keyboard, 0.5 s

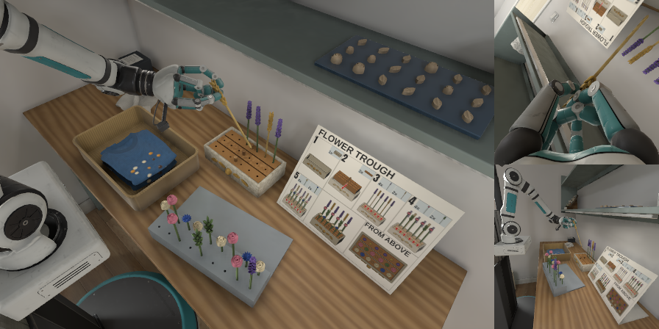R -66 434 600, 99 11 -8, 9 -10 99, 17, tips 0 -6 144, -11 3 116, 12 19 146, -13 18 146, 21 7 90. Base. Camera 847, 1 76 65, 100 -2 0

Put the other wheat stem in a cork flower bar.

> d1 f43 w110 k1 q6 j13 x15
